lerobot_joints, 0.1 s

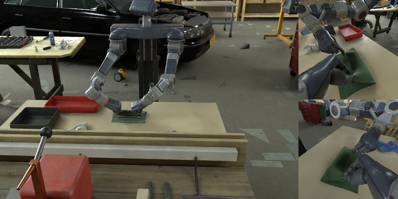R joints 23 60 -42 42 78 -110 -66, 504 -171 872, -46 2 -89, 4 100 0, 0, tips 11 40 125, 17 48 125, 6 45 62, -10 43 56, -22 41 51. L joints -12 61 -4 32 47 -104 -61, 509 -31 873, -45 1 -89, 3 100 0, 0, tips 15 -38 125, 17 -52 126, 6 -45 63, -10 -43 56, -22 -42 51. Torso joints 564. Base. Camera 2168 138 1744, -90 -5 -43, -5 100 -1
{"right_j1.pos": 22.5, "right_j2.pos": 59.8, "right_j3.pos": -41.8, "right_j4.pos": 41.6, "right_j5.pos": 77.7, "right_j6.pos": -109.6, "right_j7.pos": -66.1, "right_grip.pos": 0, "right_thumb_x.pos": 10.9, "right_thumb_y.pos": 40.2, "right_thumb_z.pos": 124.6, "right_index_x.pos": 17.2, "right_index_y.pos": 48.0, "right_index_z.pos": 124.6, "right_middle_x.pos": 6.5, "right_middle_y.pos": 44.9, "right_middle_z.pos": 62.5, "right_ring_x.pos": -10.2, "right_ring_y.pos": 43.4, "right_ring_z.pos": 55.8, "right_little_x.pos": -21.7, "right_little_y.pos": 41.4, "right_little_z.pos": 50.8, "left_j1.pos": -12.4, "left_j2.pos": 60.5, "left_j3.pos": -4.2, "left_j4.pos": 32.3, "left_j5.pos": 47.1, "left_j6.pos": -104.1, "left_j7.pos": -61.4, "left_grip.pos": 0, "left_thumb_x.pos": 14.9, "left_thumb_y.pos": -37.7, "left_thumb_z.pos": 125.4, "left_index_x.pos": 16.8, "left_index_y.pos": -51.8, "left_index_z.pos": 125.8, "left_middle_x.pos": 6.4, "left_middle_y.pos": -44.7, "left_middle_z.pos": 62.9, "left_ring_x.pos": -9.9, "left_ring_y.pos": -43.1, "left_ring_z.pos": 56.1, "left_little_x.pos": -21.9, "left_little_y.pos": -41.7, "left_little_z.pos": 51.0, "t1.pos": 563.7, "forward.pos": 0.0, "left.pos": 0.0, "turn_left.pos": 0.0}

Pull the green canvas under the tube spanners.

{"right_j1.pos": 21.9, "right_j2.pos": 60.4, "right_j3.pos": -42.0, "right_j4.pos": 39.7, "right_j5.pos": 77.5, "right_j6.pos": -109.3, "right_j7.pos": -66.8, "right_grip.pos": 0, "right_thumb_x.pos": 18.2, "right_thumb_y.pos": 72.1, "right_thumb_z.pos": 109.8, "right_index_x.pos": 23.1, "right_index_y.pos": 21.0, "right_index_z.pos": 109.2, "right_middle_x.pos": 6.5, "right_middle_y.pos": 44.6, "right_middle_z.pos": 63.1, "right_ring_x.pos": -10.2, "right_ring_y.pos": 43.1, "right_ring_z.pos": 55.7, "right_little_x.pos": -21.0, "right_little_y.pos": 40.6, "right_little_z.pos": 51.5, "left_j1.pos": -12.4, "left_j2.pos": 62.1, "left_j3.pos": -4.2, "left_j4.pos": 28.7, "left_j5.pos": 47.1, "left_j6.pos": -103.3, "left_j7.pos": -62.5, "left_grip.pos": 0, "left_thumb_x.pos": 18.8, "left_thumb_y.pos": -71.6, "left_thumb_z.pos": 109.6, "left_index_x.pos": 22.5, "left_index_y.pos": -21.8, "left_index_z.pos": 109.6, "left_middle_x.pos": 6.5, "left_middle_y.pos": -44.5, "left_middle_z.pos": 62.7, "left_ring_x.pos": -10.0, "left_ring_y.pos": -43.4, "left_ring_z.pos": 56.0, "left_little_x.pos": -21.5, "left_little_y.pos": -41.5, "left_little_z.pos": 51.5, "t1.pos": 563.7, "forward.pos": 0.0, "left.pos": 0.2, "turn_left.pos": 0.0}
